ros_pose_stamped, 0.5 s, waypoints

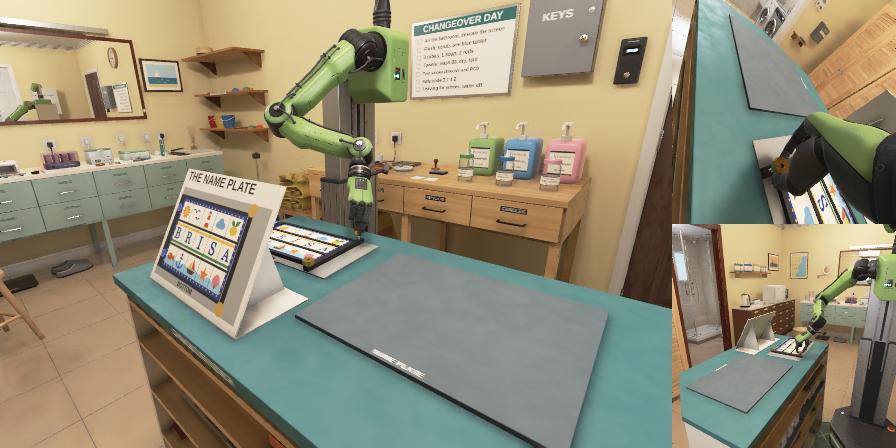R 296 -447 49, -11 -14 -98, 71 -70 2, 11, tips 15 29 124, 16 65 125, 7 44 63, -11 42 56. Base. Camera 870 -1152 367, -65 69 -32, 74 67 -3
pose: {position: {x: 0.2960, y: -0.4468, z: 0.0487}, orientation: {x: 0.919, y: 0.383, z: -0.079, w: 0.043}}
gripper: {position: 0.0112}
thumb: {thumb_x: 0.0155, thumb_y: 0.0286, thumb_z: 0.1238}
index: {index_x: 0.0157, index_y: 0.0651, index_z: 0.1250}
middle: {middle_x: 0.0069, middle_y: 0.0444, middle_z: 0.0631}
ring: {ring_x: -0.0107, ring_y: 0.0424, ring_z: 0.0559}
base: {forward: 0.0000, left: 0.0000, turn_left: 0.000}

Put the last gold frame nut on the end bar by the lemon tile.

pose: {position: {x: 0.2964, y: -0.4465, z: 0.0445}, orientation: {x: 0.918, y: 0.388, z: -0.073, w: 0.039}}
gripper: {position: 0.0000}
thumb: {thumb_x: 0.0161, thumb_y: 0.0388, thumb_z: 0.1211}
index: {index_x: 0.0171, index_y: 0.0542, index_z: 0.1221}
middle: {middle_x: 0.0069, middle_y: 0.0445, middle_z: 0.0631}
